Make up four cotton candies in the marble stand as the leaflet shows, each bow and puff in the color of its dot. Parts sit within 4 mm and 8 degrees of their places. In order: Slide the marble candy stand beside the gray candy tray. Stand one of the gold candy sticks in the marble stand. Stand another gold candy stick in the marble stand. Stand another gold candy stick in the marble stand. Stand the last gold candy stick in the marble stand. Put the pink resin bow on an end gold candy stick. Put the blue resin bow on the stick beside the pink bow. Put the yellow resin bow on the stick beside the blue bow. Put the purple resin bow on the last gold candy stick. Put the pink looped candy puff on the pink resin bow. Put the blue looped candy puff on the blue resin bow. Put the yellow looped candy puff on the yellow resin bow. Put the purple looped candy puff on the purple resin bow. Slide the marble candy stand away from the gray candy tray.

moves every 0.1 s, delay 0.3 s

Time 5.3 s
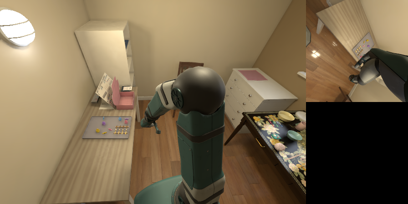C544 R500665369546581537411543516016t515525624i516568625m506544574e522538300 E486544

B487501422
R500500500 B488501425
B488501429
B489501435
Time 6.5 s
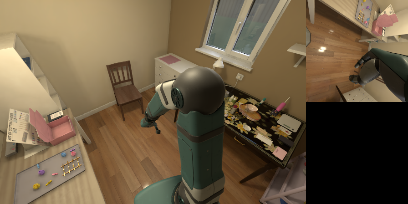C544 R500665370546581536411543516016t515525624i516568625m506544574e522538300 E486544

B506500503
R500500500500500500500 B512500505
B518500507
B524501509
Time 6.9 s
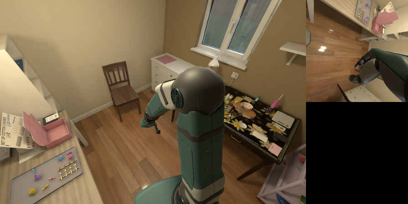C543 R499665369546581537411543516016t515525624i516568625m506544574e523538300 E486544

R500501502 B529501512
B534501512
B539501513
B544501516
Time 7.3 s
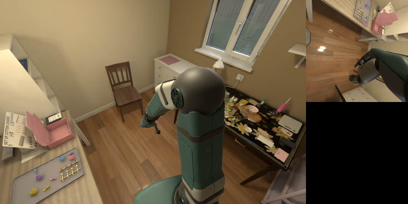C544 R499665369546581537411543516016t515525624i516568625m506544574e523538298 E486544

B549501518
B553501520
B557501522
B560501524
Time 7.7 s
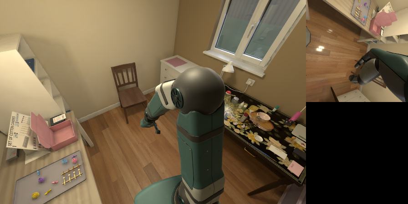C543 R499665370546581537411543516016t515525624i516568625m506544574e523538300 E486544

B563502526
R499500500 B566502527
B568502527
B570502527
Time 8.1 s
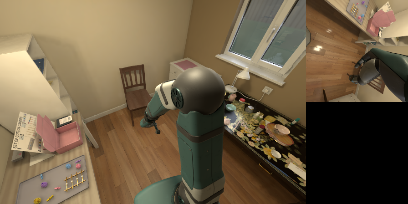C544 R499665369546581537411543516016t515525624i516568625m506544574e524538297 E486544

B572502528
B573502529
B573502530
B573502530
